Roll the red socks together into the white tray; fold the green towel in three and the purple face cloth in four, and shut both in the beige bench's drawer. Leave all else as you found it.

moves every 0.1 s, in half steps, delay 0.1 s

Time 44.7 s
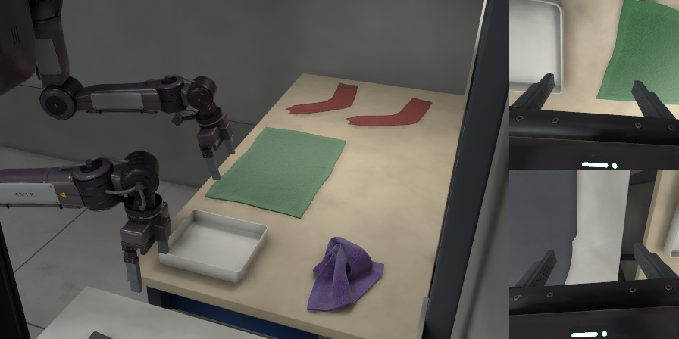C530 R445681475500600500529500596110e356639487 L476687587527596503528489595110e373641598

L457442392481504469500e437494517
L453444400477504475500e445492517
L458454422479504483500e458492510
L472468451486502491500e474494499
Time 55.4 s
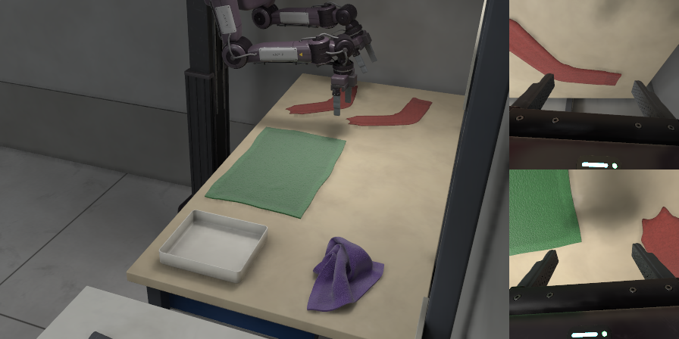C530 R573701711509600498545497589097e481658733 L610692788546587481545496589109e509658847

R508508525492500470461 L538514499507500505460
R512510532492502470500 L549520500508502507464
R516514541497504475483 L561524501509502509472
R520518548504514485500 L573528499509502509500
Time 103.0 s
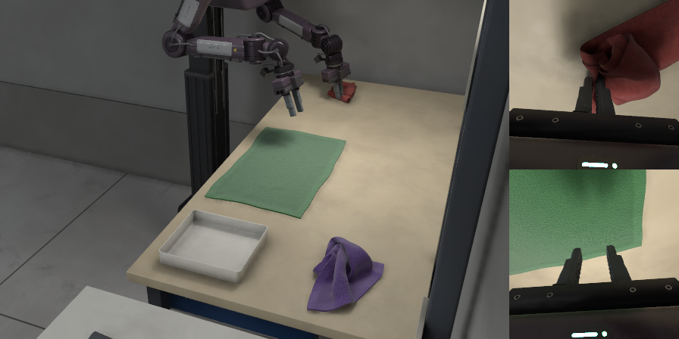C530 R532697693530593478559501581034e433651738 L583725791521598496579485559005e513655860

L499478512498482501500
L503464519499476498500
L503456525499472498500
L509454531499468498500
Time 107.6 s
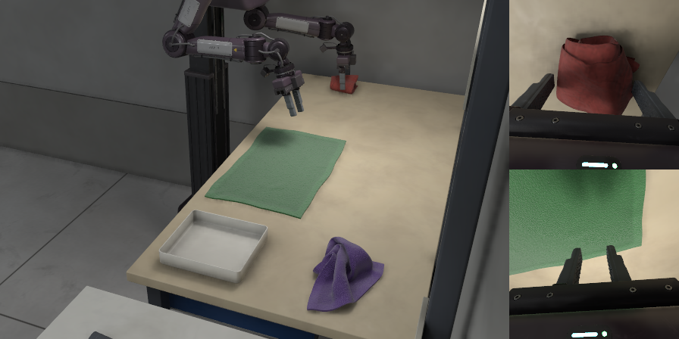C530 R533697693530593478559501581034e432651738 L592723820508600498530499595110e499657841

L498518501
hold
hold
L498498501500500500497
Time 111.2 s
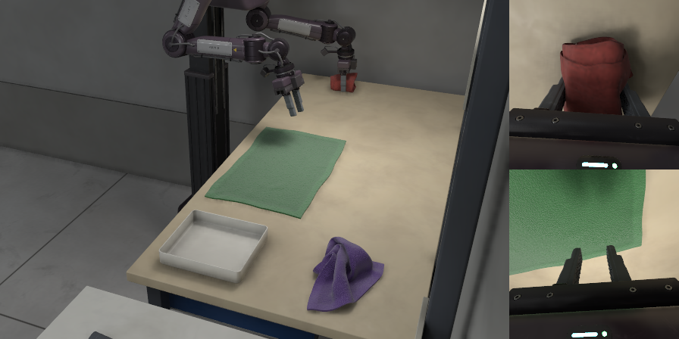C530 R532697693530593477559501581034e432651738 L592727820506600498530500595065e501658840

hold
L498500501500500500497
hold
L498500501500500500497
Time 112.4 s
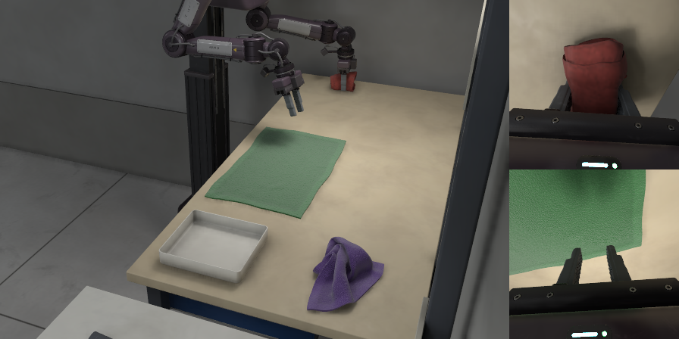C530 R532697693530593477559501581034e432651738 L591727820506600498530500595049e501658840

hold
L498498501500500500497
hold
L498500501500500500497
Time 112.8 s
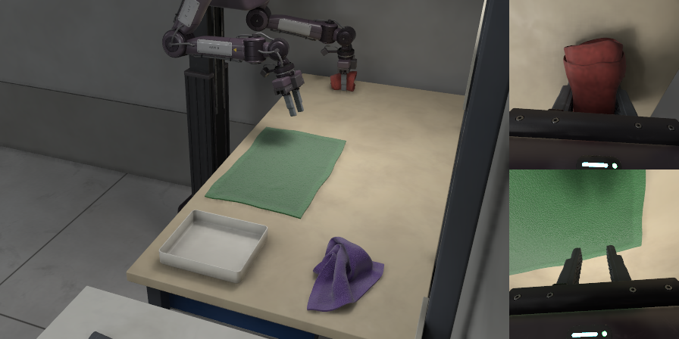C530 R532697693530593477559501581034e432651738 L592726820505600498530500595043e501658840

hold
L500496500499500498497
L499476498500502491500
L500456496501504484497
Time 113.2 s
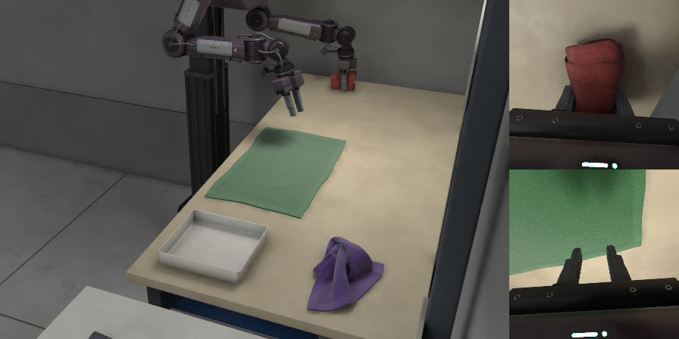C530 R532697693530593477559501581034e432651738 L592726820507600498531500595038e501658840

L501448488500506478500
L503446479497506477497
L508440462495506476500
L515436444494508474497
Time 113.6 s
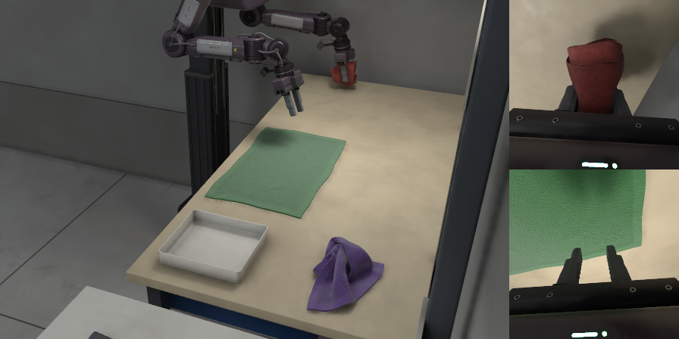C530 R532697693530593477559501581034e432651738 L592714816523597497534495594033e496655847

L517440431492508479500
L519446421491508487497
L522452413488510490500
L524460412488510493497
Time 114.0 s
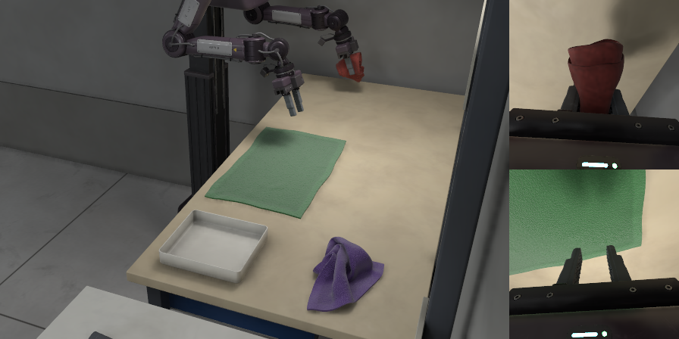C530 R532697693530593477559501581034e432651738 L597701800536593489539495592029e500655855

L519470421490506494500
L515476432493504495497
L513484449492504497500
L508488462491502500500
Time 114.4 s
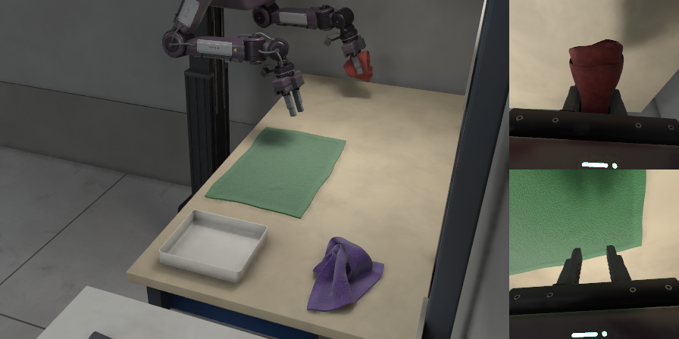C530 R532697693530593478559501581034e432651738 L602695784539590482543500590026e509657851

L503492479
hold
hold
hold
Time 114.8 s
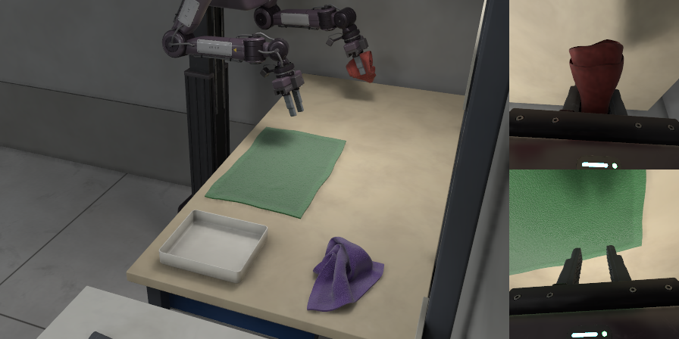C530 R532697693530593478559501581034e432651738 L602694780539590479544502590026e511658847

hold
hold
B501497496
B503491488
B506484477
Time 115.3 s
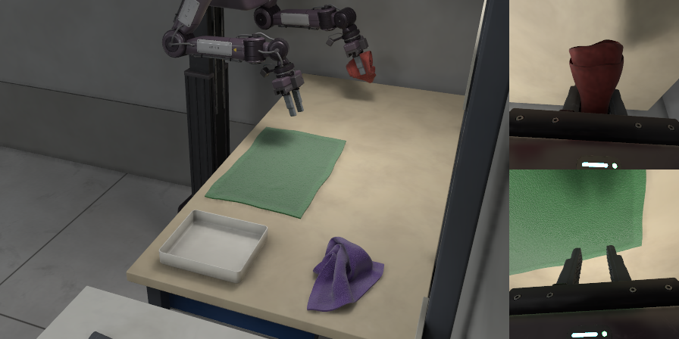C530 R532697693530593477559501581034e432651738 L602694779538590478544503590026e511658846

R497502495500500500500 B509478467
B511471458
B513465450
B515459442
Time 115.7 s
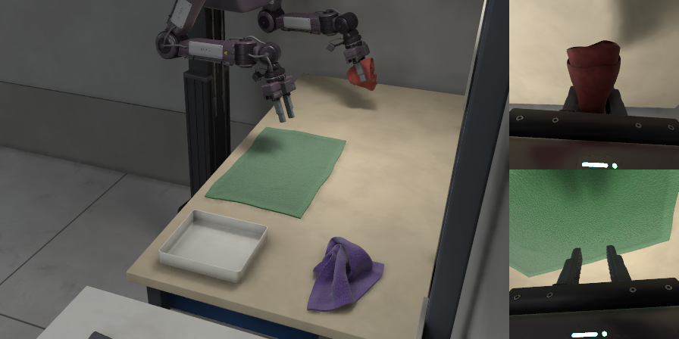C530 R521697678527593474566501575034e426651732 L600694757536590475552503585026e515658833

R496498501 B516455435
B517452430
B517449426
B518446423
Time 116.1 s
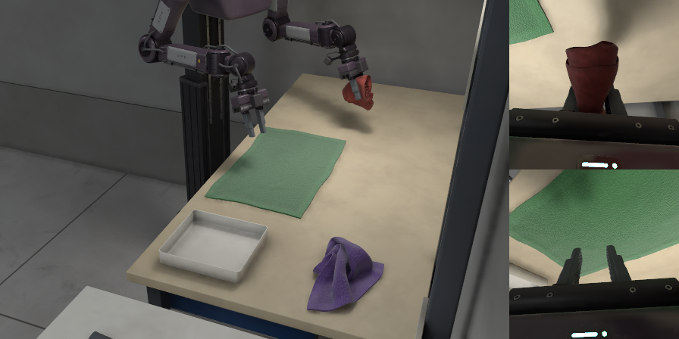C530 R495697651522593469580501560034e412651722 L588695713531590468568503573025e519658804

B518445422
L496498502500500500497 B519445421
B518446422
B517448425
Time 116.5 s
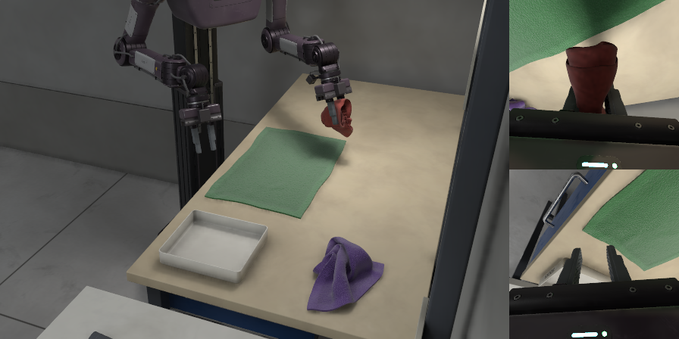C530 R456697625514593465592501540034e392651715 L561694664522590462583503555025e515658768

B517451429
B516455435
L501498503 B515459441
B513464447
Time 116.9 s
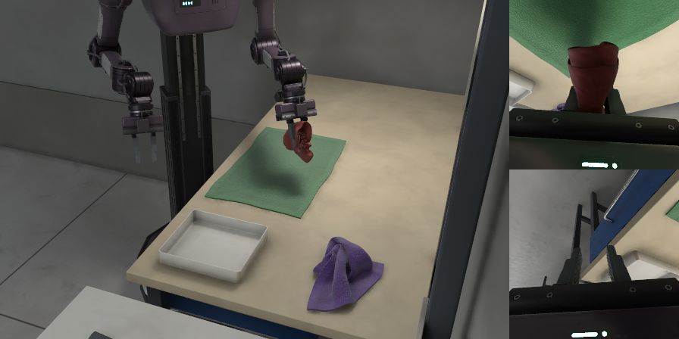C530 R416697610506593463598501519034e374651712 L526694625513590458593503536024e505658737

B511470456
B509476465
B507482475
B504490485
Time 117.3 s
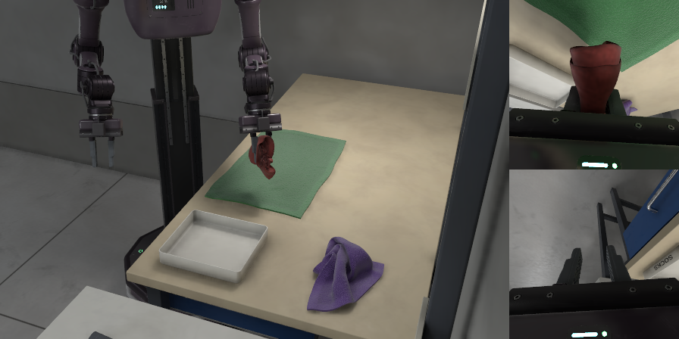C530 R389697606501593463600501505034e361651712 L500694605508590457597502522024e495658719

L504500503 B502497494
hold
hold
hold
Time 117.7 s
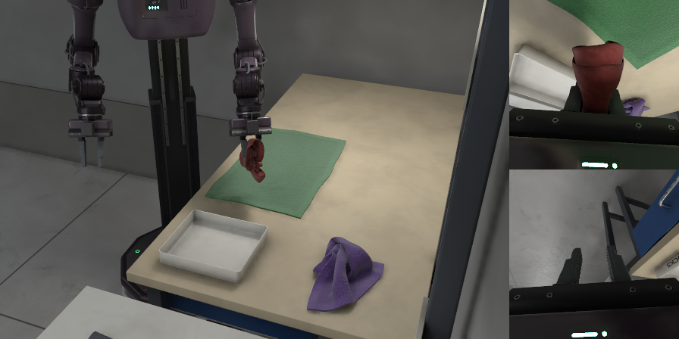C530 R384697605500593462600501502034e359651712 L495694602506590457598503520024e493658715

hold
hold
hold
hold
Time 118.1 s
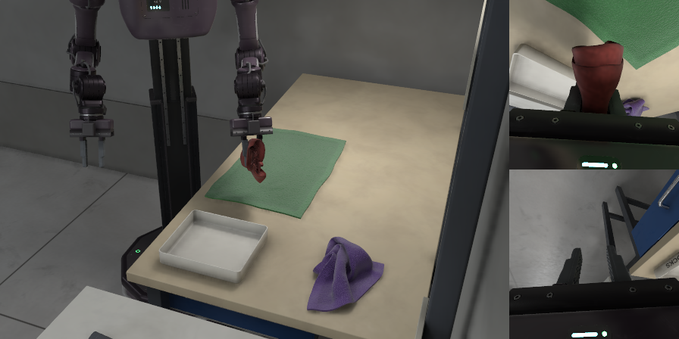C530 R384697605500593462600501502034e359651712 L496695602506590457598503520024e493658715

hold
hold
hold
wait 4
L490498480
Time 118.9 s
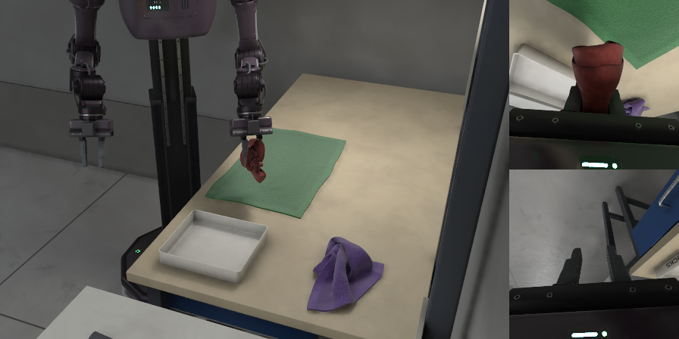C530 R384697605500593462600501502034e359651712 L496694602506590457598503520024e493658715

L480498454500500502500
L475500438
L470502431
L467504425502500498500
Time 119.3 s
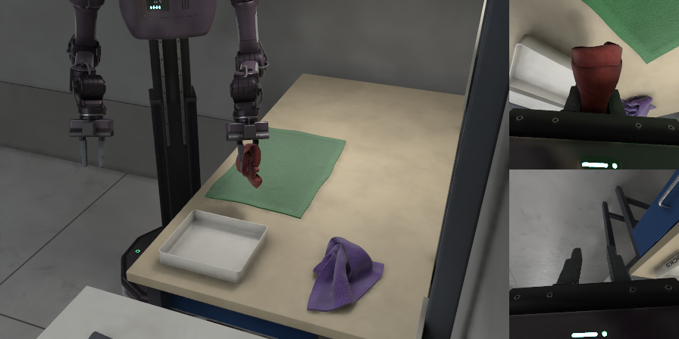C530 R384697605500593462600501502034e359651712 L492695593505590457598504520024e494659706

L464506420503500494500
L463510418503500493500
L463516418504502491500
L462524420503502484500
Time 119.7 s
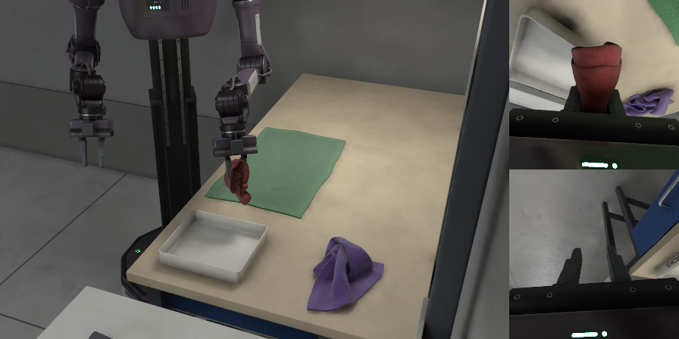C530 R384697605500593462600501502034e359651712 L485697575509591459598500520024e496656686

L466530422497502481500
L471540429484502487500
L475548440474504495500
L478558453471504501500
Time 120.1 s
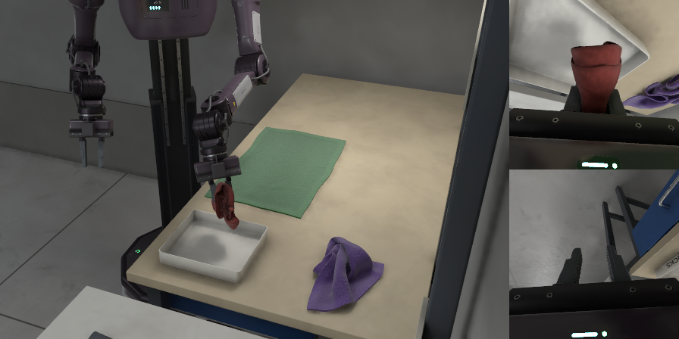C530 R384697605500593463600501502034e359651712 L477704557519588456597489519024e495649667

L482564464471504503500
L490560480475502505500
L494552491480502508500
L496540499488502510500
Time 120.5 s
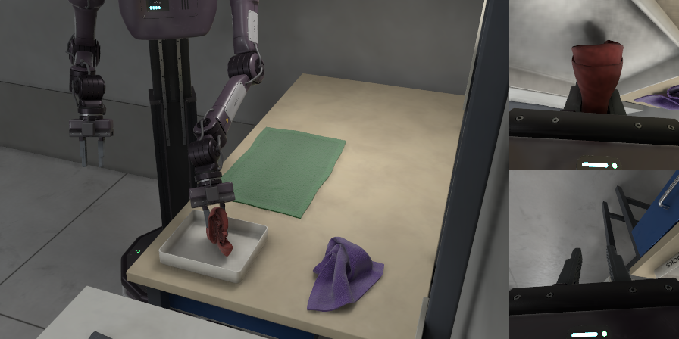C530 R384697605500593462600501502034e359651713 L474717548517578440598493519024e490647664

L497528504492502509540
L499514504495500505540
L501506504500500502540
L501504504500500500540
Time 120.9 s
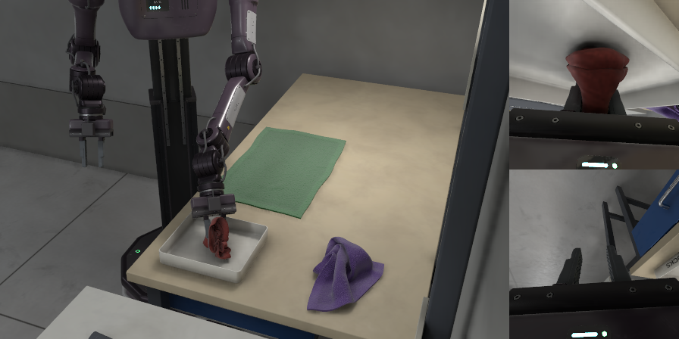C530 R384697605500593462600501502034e359651713 L473723547513574434598500519024e489647664

L501504504500500500540
L499500504500500500539
hold
hold
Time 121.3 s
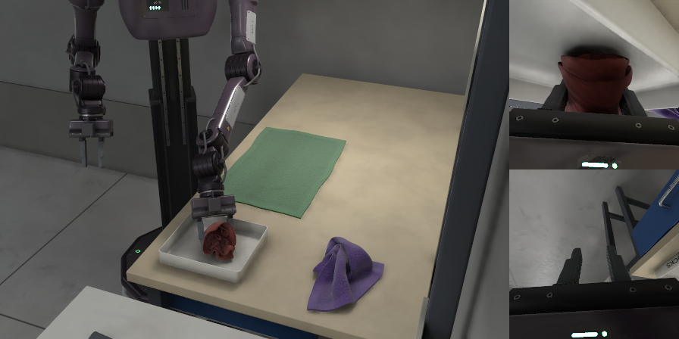C530 R384697605500593463600501502034e359651712 L473724547513574434598500519068e488647664

hold
hold
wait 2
L504496501
L506496503
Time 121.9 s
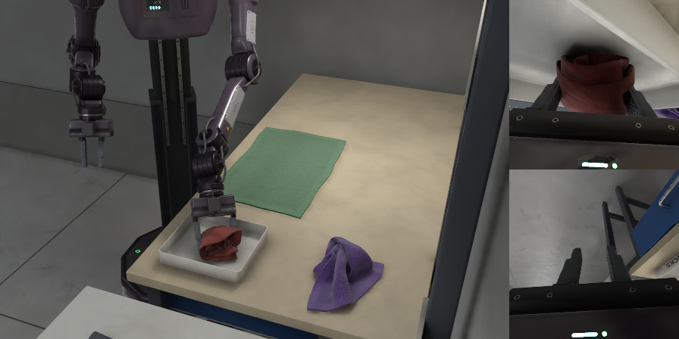C530 R384697605500593462600501502034e359651712 L473724547513574434598500519078e488647664

L504498503
hold
hold
hold
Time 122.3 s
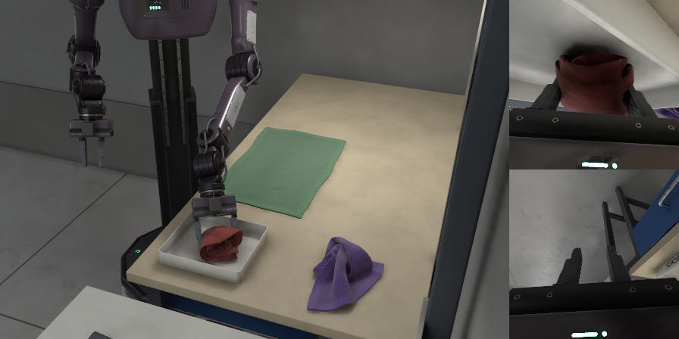C530 R384697605500593462600501502034e359651712 L473724547513574434598500519078e489647664

R520502504500492500500 L501480504504494503491
R540506505502482500503 L505460505507486503490
R551508508502476500500 L511450508507480505490
R558510507502474502500 L514448513509478508500
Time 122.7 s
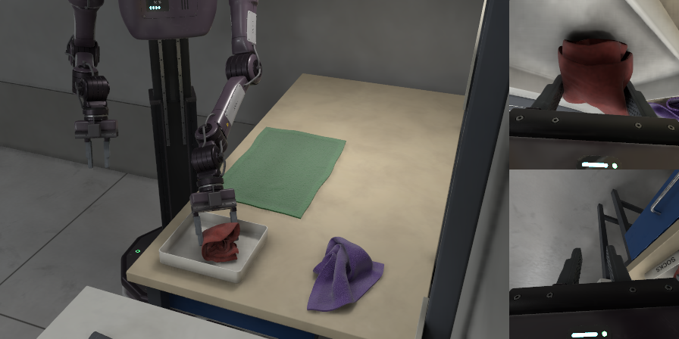C530 R389698606503593463599501511034e359651711 L474718548516577438597501526078e489648665

R566512508502472502500 L524448523511474508490
R570512509500468500500 L533450529515472509490
R571512509500466500500 L540460536517474509483
R574512508500468502503 L547470540519474510482
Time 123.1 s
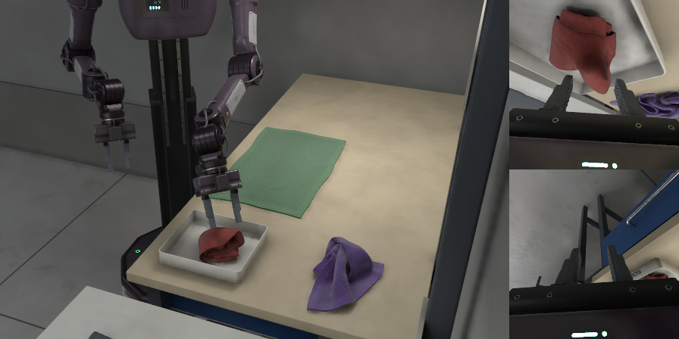C530 R404701607510593466594502533037e356652706 L479708553521583449589504544051e490649667

R574512508500468502500 L553482545518472512500
R573512510502466502500 L552490547514472513500
R577512511502464502500 L556496549509472516500
R579512511500464502500 L558500550505472517500
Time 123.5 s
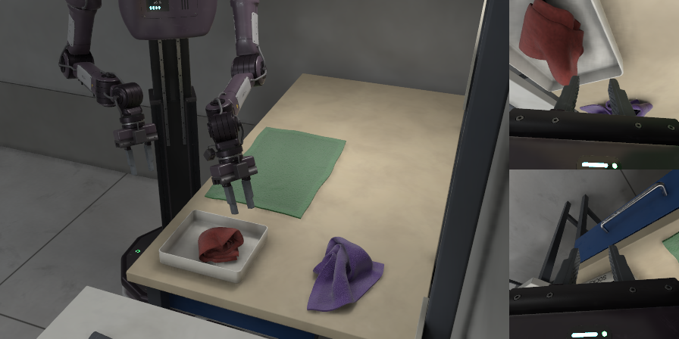C530 R420704609516594470583504556040e356655698 L490704562522590463578506562040e492651670

R578514509497466504500 L558506550501470516500
R578514509497466504500 L556508549499470514500
R576512508501464504500 L554512549504472513500
R577512511504464503500 L554514547510472510500
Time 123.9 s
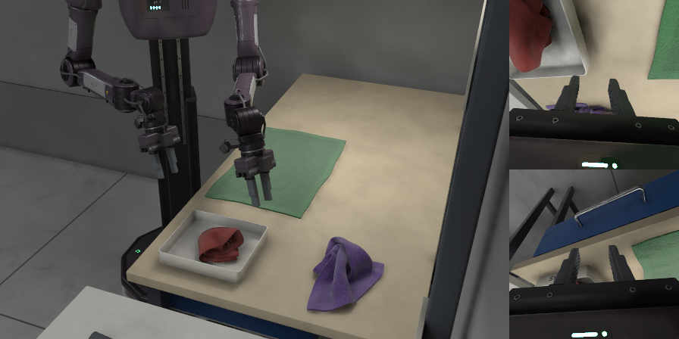C530 R437707611521594474565507576040e359657687 L503706573518593469561514578040e493655679

R577514511508466501500 L552516547515472509500
R574514508510468502500 L552516547519472508500
R568510507508476501500 L547518543519480506500
R562510508506484501500 L544514539518488503500
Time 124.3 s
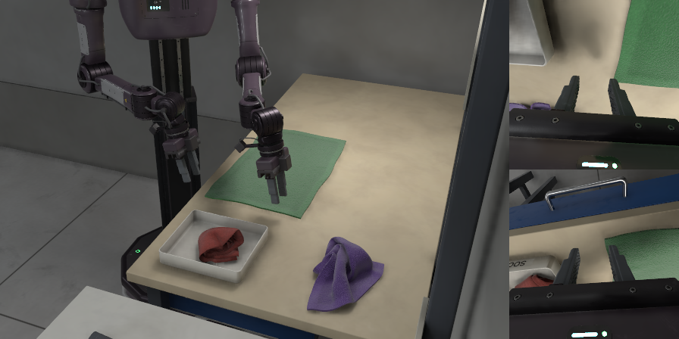C530 R454711612524596485544503590040e374659681 L515710583516597484542508590040e494655681

R549508507506492501500 L534512533514494501500
R537506507 L528508526508498500500
R520502504 L513504515
R506500503500500500500 L503500507
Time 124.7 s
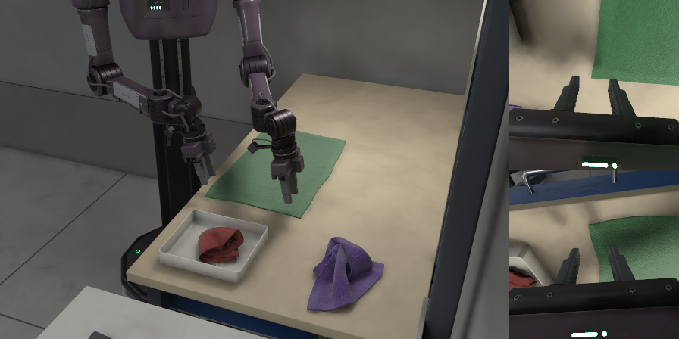C530 R464713613524597490539500592040e382659676 L522713589515599493539500592040e497655681

hold
hold
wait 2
L496498501
R496500501
